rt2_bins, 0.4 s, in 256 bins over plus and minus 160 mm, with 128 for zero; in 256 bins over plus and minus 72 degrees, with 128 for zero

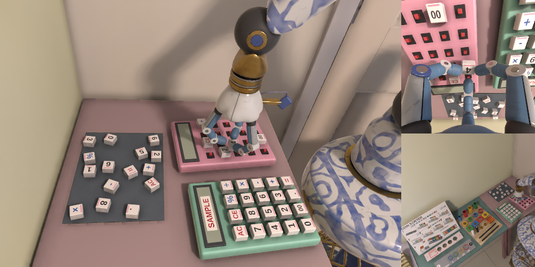R 396 -64 65, 0 0 -100, 51 86 0, 22, tips 0 -20 133, 17 11 133, -14 9 131. Base. Camera 561 385 505, -16 -73 -67, -99 11 11

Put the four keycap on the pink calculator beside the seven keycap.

0 115 125 124 128 128 140 223 128 128 128 128 128 128 128 128 128 128 128 128
